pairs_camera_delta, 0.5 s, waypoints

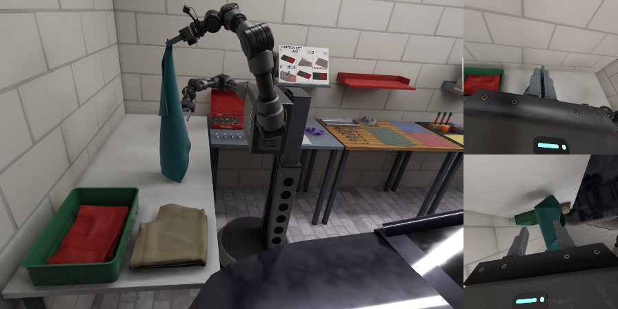R -302 -222 1673, -10 86 -51, 99 10 -4, 50. L -268 -478 1165, -91 33 25, 8 -45 89, 4. Base. Camera 1626, 7 -88 -46

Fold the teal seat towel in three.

R: position x=+2 y=-1 z=+0 rotation rx=-0.1 ry=-0.1 rz=+0.2 | L: position x=+4 y=-2 z=+0 rotation rx=+0.0 ry=-0.2 rz=+0.1 grip=-1 | base forward=+75 left=+1 turn_left=+1.6
